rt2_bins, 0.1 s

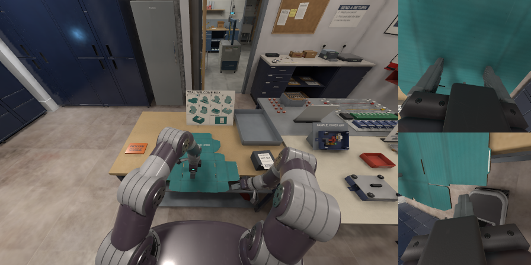R 372 -208 854, 21 57 -79, 14 -82 -55, 0. L 470 44 876, 4 7 -100, -100 1 -4, 80. Base. Camera 21 -1 1651, 72 1 -69, 1 -100 0

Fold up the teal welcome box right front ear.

0 129 133 126 128 128 128 255 127 128 129 128 115 128 37 128 128 128
